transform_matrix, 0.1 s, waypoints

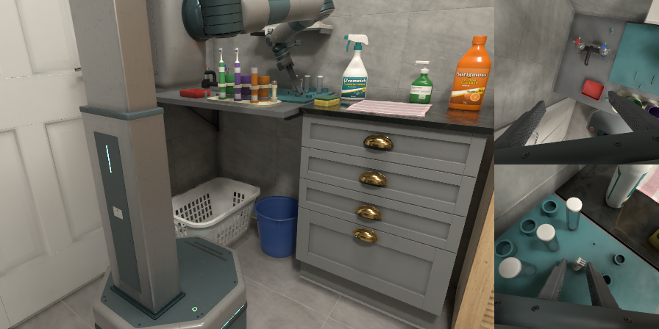R 729 -155 904, 25 -40 -88, -85 -53 0, 39. L 497 263 1334, 7 31 -95, 42 -87 -25, 128. Base. Camera -654 -836 1093, 76 55 -35, 58 -81 -1
right matrix: 0.468 -0.849 0.247 0.729 -0.749 -0.529 -0.399 -0.155 0.469 0.002 -0.883 0.904; gripper: 0.039
left matrix: 0.904 0.422 0.074 0.497 0.381 -0.871 0.311 0.263 0.195 -0.253 -0.948 1.334; gripper: 0.128
base: 0.000 0.000 0.000

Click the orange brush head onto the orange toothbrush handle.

right matrix: 0.472 -0.846 0.247 0.732 -0.746 -0.533 -0.399 -0.160 0.469 0.004 -0.883 0.900
left matrix: 0.904 0.422 0.074 0.497 0.381 -0.871 0.311 0.263 0.195 -0.253 -0.947 1.334
base: -0.001 0.000 -0.001
